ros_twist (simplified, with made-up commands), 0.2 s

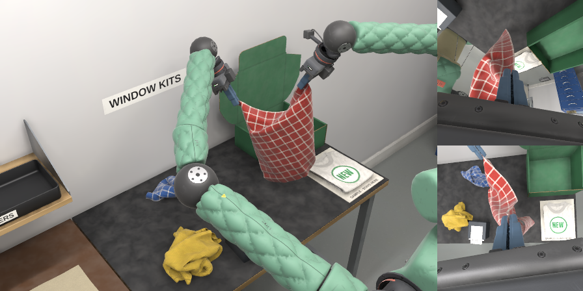R 670 -106 486, 47 9 -88, 17 -98 0, 2. L 873 -9 369, -36 -34 -87, 63 -77 5, 1. Base. Camera -201 910 1223, 63 -50 -59, -63 -78 -2

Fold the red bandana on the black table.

right_twist: {linear: {x: -0.046, y: 0.046, z: -0.041}, angular: {x: 0.05, y: -0.26, z: 0.06}}
right_gripper: {position: 0.000}
left_twist: {linear: {x: 0.053, y: 0.030, z: 0.061}, angular: {x: 0.30, y: -0.31, z: -0.32}}
left_gripper: {position: 0.000}
cmd_vel: {linear: {x: 0.000, y: 0.000}, angular: {z: 0.00}}
